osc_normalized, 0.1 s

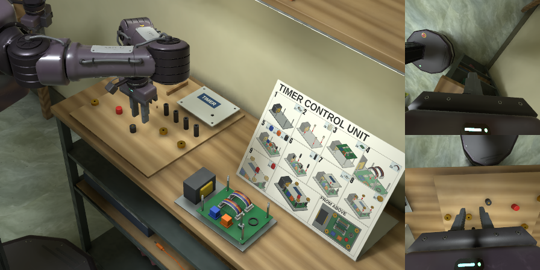R 394 -227 111, 0 0 -100, 10 99 0, 32. L 454 251 137, 0 -1 -100, 96 29 0, 0. Base. Camera -636 -1239 1307, 59 45 -66, 61 -80 0

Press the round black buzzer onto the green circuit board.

[0.031, 0.096, -0.080, -0.004, 0.003, -0.001, 0.42, 0.000, 0.003, -0.001, 0.000, 0.000, 0.000, 1.00, 0.000, 0.000, 0.000]
